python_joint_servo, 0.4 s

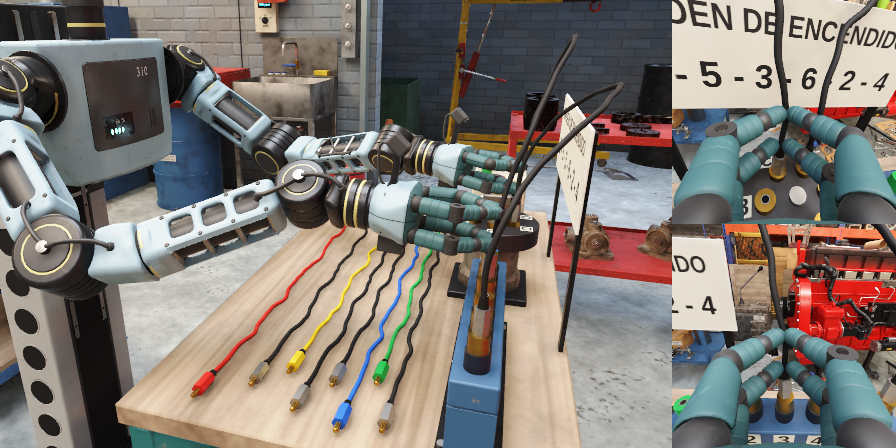R joints 41 24 -32 83 -13 -35 137, 745 -219 205, 100 -1 -8, 0 -100 4, 0, tips 19 -6 131, 19 7 132, -19 9 132, -19 -8 132. L joints 50 5 -34 62 -10 -25 134, 778 69 189, 97 -21 -11, -20 -97 9, 0, tips 18 10 128, 19 -5 128, -19 -12 130, -19 6 130. Torso joints 635. Base. Camera 753 -823 417, -28 90 -34, 95 30 0
right.servo_j([0.719, 0.426, -0.560, 1.447, -0.220, -0.608, 2.390])
right.gripper.move(0.000)
right.move_thumb(0.019, -0.006, 0.131)
right.move_index(0.019, 0.007, 0.132)
right.move_middle(-0.019, 0.009, 0.132)
right.move_ring(-0.019, -0.008, 0.132)
left.servo_j([0.873, 0.086, -0.601, 1.080, -0.172, -0.435, 2.335])
left.gripper.move(0.000)
left.move_thumb(0.018, 0.010, 0.128)
left.move_index(0.019, -0.005, 0.128)
left.move_middle(-0.019, -0.012, 0.130)
left.move_ring(-0.019, 0.006, 0.130)
torso.move(0.635)
base.move(0.000, 0.000, 0.000)

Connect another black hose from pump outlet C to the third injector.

right.servo_j([0.723, 0.422, -0.564, 1.406, -0.210, -0.590, 2.385])
right.move_thumb(0.019, 0.028, 0.105)
right.move_index(0.019, -0.040, 0.086)
right.move_middle(-0.019, -0.037, 0.087)
right.move_ring(-0.019, 0.038, 0.088)
left.servo_j([0.884, 0.084, -0.603, 1.038, -0.160, -0.415, 2.330])
left.move_thumb(0.019, -0.017, 0.110)
left.move_index(0.019, 0.033, 0.093)
left.move_middle(-0.019, 0.032, 0.092)
left.move_ring(-0.019, -0.035, 0.091)
torso.move(0.634)
